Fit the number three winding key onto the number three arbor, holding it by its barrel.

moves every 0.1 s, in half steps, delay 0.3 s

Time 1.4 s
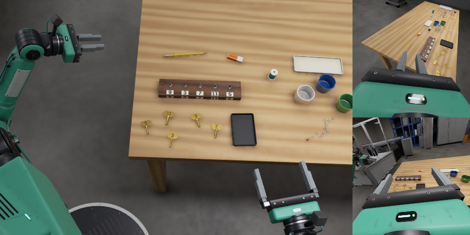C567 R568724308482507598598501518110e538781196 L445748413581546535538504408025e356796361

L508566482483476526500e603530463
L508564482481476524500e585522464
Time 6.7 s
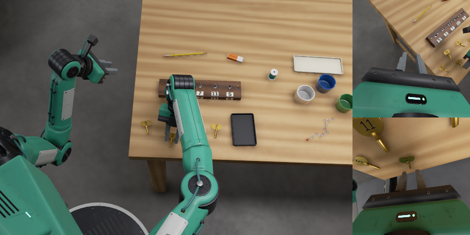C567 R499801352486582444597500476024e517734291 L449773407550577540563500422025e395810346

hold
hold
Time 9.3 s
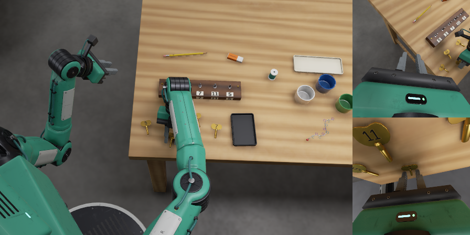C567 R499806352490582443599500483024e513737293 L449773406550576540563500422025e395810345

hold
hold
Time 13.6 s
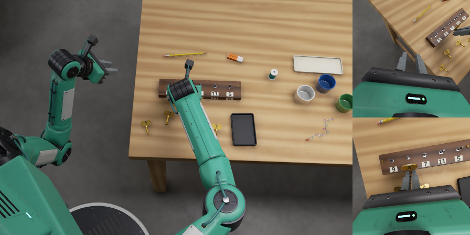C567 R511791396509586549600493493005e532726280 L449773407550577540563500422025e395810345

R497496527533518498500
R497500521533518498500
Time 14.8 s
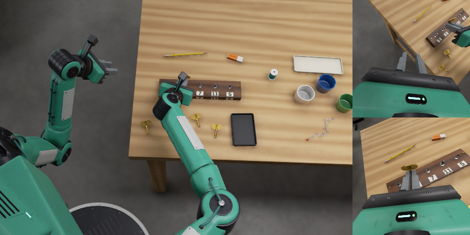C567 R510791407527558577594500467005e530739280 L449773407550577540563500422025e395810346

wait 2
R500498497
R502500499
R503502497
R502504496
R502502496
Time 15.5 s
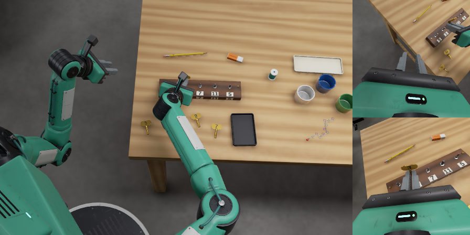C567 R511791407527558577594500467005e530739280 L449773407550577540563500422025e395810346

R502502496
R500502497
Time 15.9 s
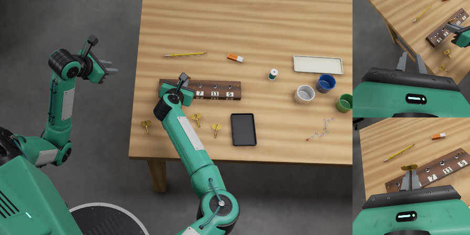C567 R511792407527558577594500467005e530740280 L449773407550577540563500422025e395810346

R500502497
hold
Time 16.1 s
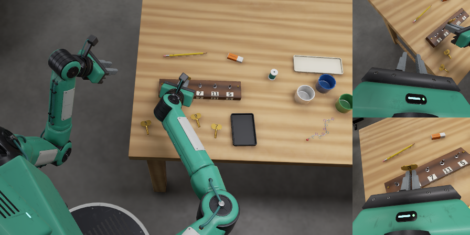C567 R511793407527558577594500467005e530740280 L449773407550577540563500422025e395810346

R500498497
hold
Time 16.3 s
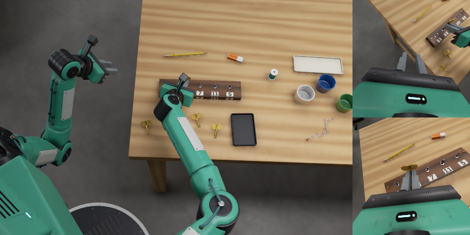C567 R511793407527558577594500467005e530740280 L449773407550577540563500422025e395810346

hold
hold
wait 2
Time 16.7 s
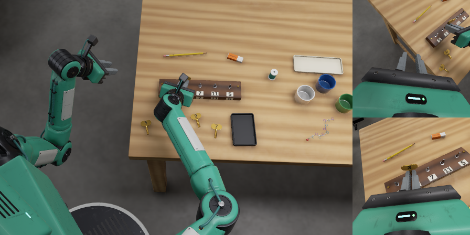C567 R511793407527558577594500467005e530740280 L449773407550577540563500422025e395810345

R500498497500502500500
R500500497500506500500
R500502497500512500500
R500500497500516500500
R500502497500518500500
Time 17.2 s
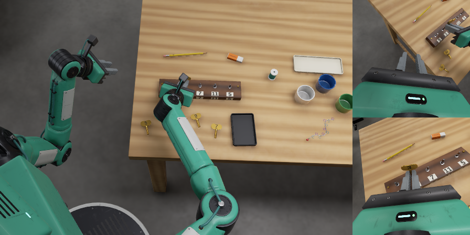C567 R511793407529558576594500465005e529740280 L449773407550577540563500422025e395810346

R500502497500518500500
R499500498500518500500
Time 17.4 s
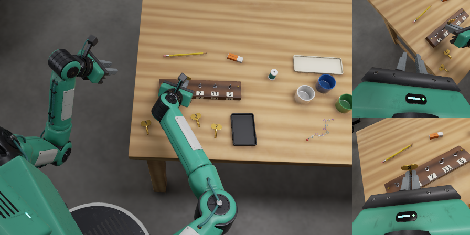C567 R511793407533558575592500460005e528741281 L449773407550577540563500422025e395810346

R500496497500516500500
R500498497500516500500e479496518
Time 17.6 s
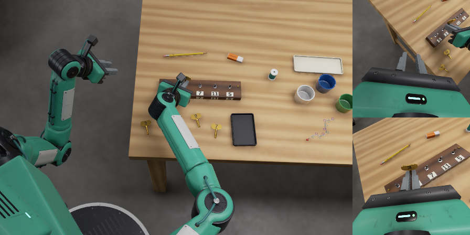C567 R511794407538558572589500454005e526742283 L449773407550577540563500422025e395810346

R500498497502516499500
R500498497502506499500e491486514
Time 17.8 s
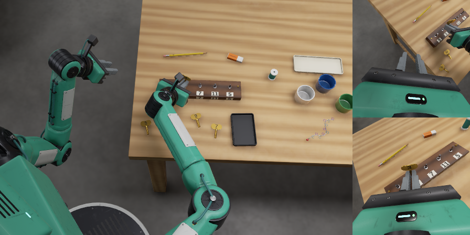C567 R511794407542558570586500448005e524743284 L449773407550577540563500422025e395810346

R500500497500494500500e505480503
hold
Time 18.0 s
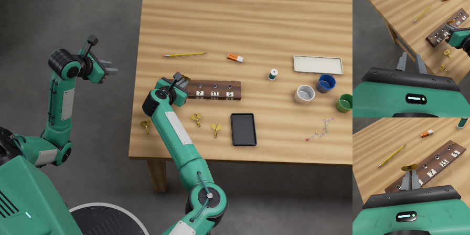C567 R511794407547557567582500443005e522742286 L449773407550576540563500422025e395810345

R500498497500496500500
hold
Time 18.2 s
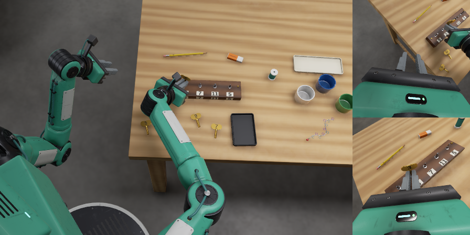C567 R511794407545557569584500445005e522740286 L449773407550577540563500422025e395810345

hold
hold
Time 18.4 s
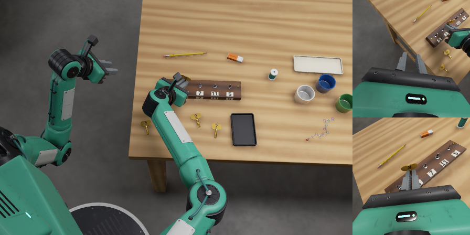C567 R511794407544558569584500446005e523739286 L449773407550577540563500422025e395810345

R500500497
R500504497
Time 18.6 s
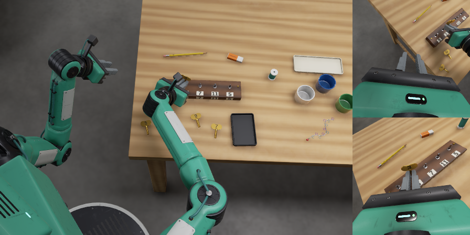C567 R511794407544558569584500446005e523739286 L449773407550577540563500422025e395810345

R500506497
R500506497
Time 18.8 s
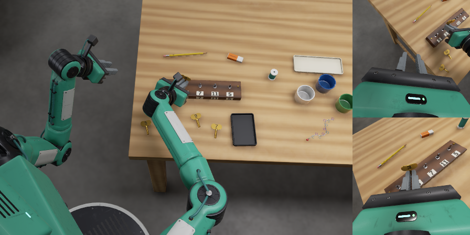C567 R511794407544557569584500446005e523739286 L449773407550577540563500422025e395810345

R500506497
R500506497
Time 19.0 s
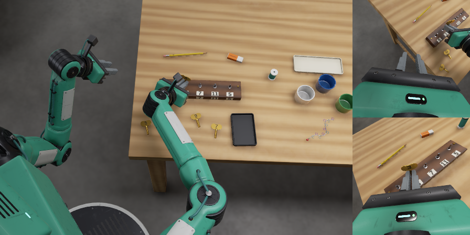C567 R511795407544557569584500446005e523740286 L449773406550577540563500422025e395810345

R500504497
hold
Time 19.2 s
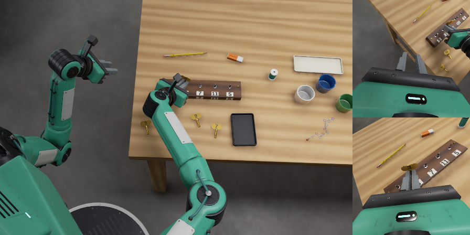C567 R511795407544557569584500446004e523740286 L449773407550577540563500422025e395810345

hold
R500498497500500500500
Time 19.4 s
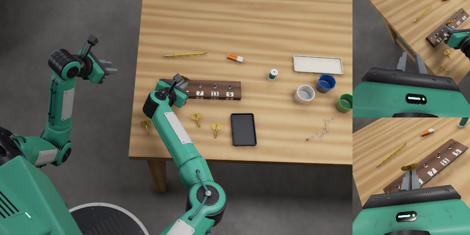C567 R511796407544557569584500446005e522740286 L449773407550577540563500422025e395810345

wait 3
R500498497500500500519
hold
hold
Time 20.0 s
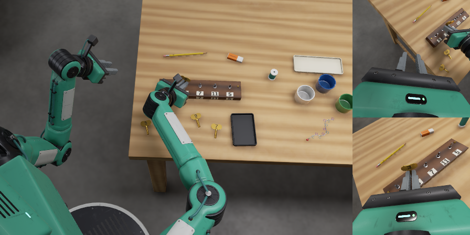C567 R511796407544557569584500446005e523740286 L449773407550577540563500422025e395810345

hold
R497496497
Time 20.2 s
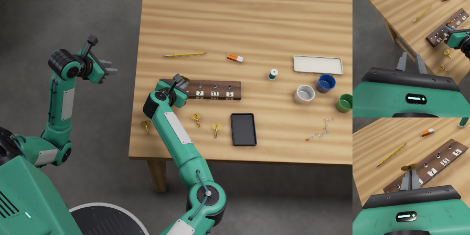C567 R511796407544557569584500446024e523741286 L449773407550577540563500422025e395810345

R495494494
R491490487498500501500
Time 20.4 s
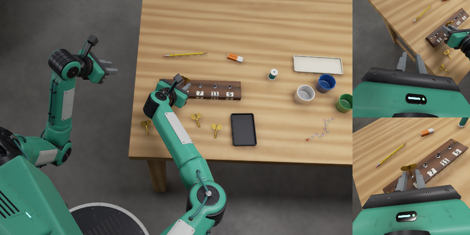C567 R511796407544557569584500446024e523740286 L449773407550577540563500422025e395810345

R486480475497500503500
R480468465493500504500
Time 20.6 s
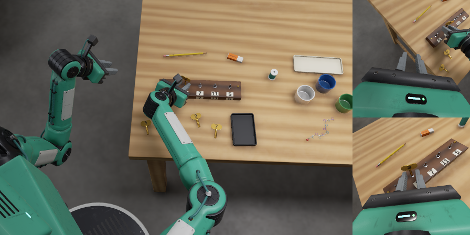C567 R511796407544557569584500446024e523740286 L449773407550577540563500422025e395810345

R475456456490500506500
R469448452485500510500
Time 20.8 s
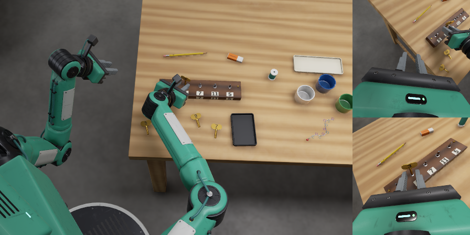C567 R509794404543559569584500446024e524739285 L449773407550577540563500422025e395810345

R470446450481502511500
R472450455482500510500
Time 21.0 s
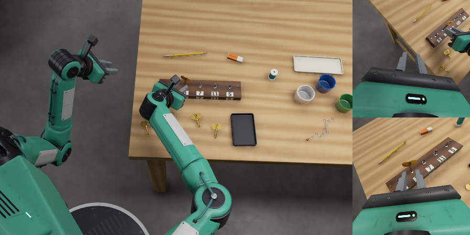C567 R506789399542563566584500446024e527737283 L449773407550577540563500422025e395810345

R480464467488500508500
R489480481491500505500
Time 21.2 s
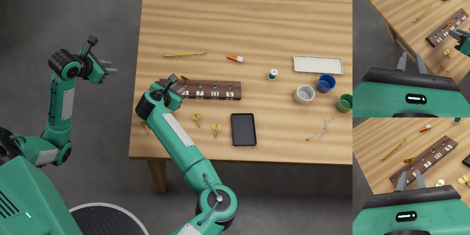C567 R503784395540568562584500446024e529733282 L449773407550577540563500422025e395810345

R495490491
hold
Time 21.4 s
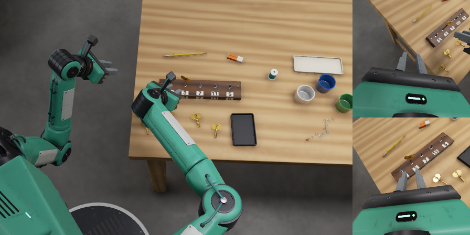C567 R501781391538572559584500446024e531730281 L449773407550576540563500422025e395810345

hold
hold
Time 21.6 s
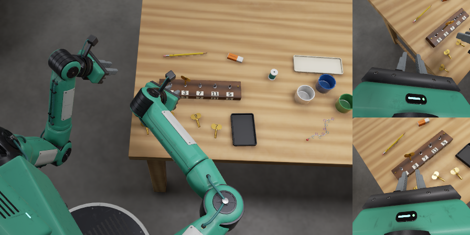C567 R500779391537573557584500446024e531729281 L449773407550577540563500422025e395810345

hold
hold
R497496497
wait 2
R500498497
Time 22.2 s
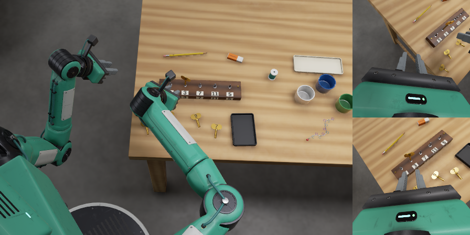C567 R500779390537573557584499446024e531729281 L449773407550577540563500422025e395810345

hold
hold
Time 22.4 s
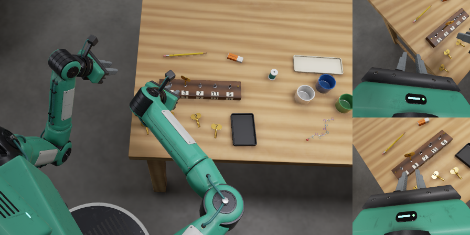C567 R500779390537573557584499446024e531729281 L449773407550577540563500422025e395810345

hold
hold
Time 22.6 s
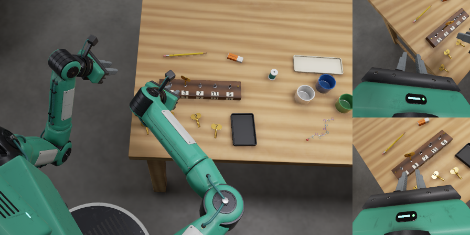C567 R500779390537573557584499446024e531729281 L449773407550577540563500422025e395810345

hold
hold
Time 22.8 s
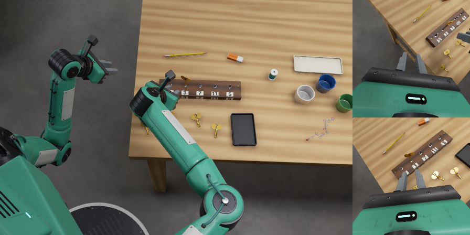C567 R500779390537573557584499446024e531729281 L449773407550577540563500422025e395810345

hold
hold
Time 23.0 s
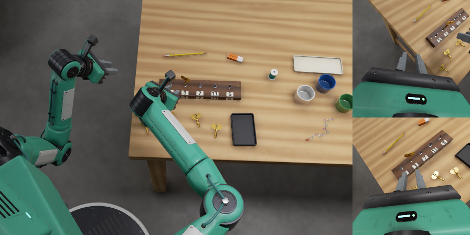C567 R500779390537573557584499446024e531729281 L449773407550577540563500422025e395810345

done
